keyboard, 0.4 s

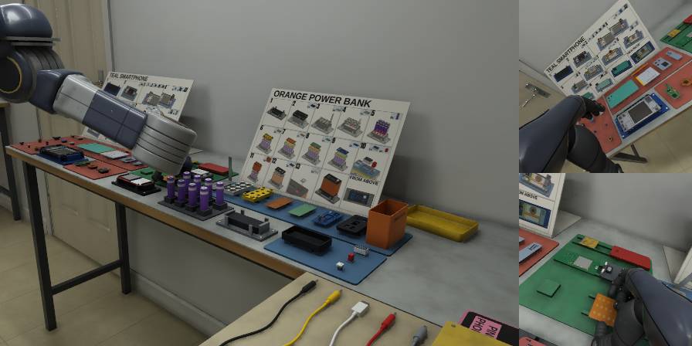R -254 375 1160, -30 92 25, 65 0 76, 27, tips 16 17 107, 17 76 108, 6 43 74, -10 40 66, -21 39 60. L -773 148 1336, 0 100 0, -64 0 -76, 96, tips 15 12 123, 21 -106 124, 4 -106 125, -13 -107 122, -28 -104 102. Base. Camera 385, 1 29 96, 100 -3 0

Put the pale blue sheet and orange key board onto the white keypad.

R> f2 x1 thumb 0 3 0 index 0 -3 0
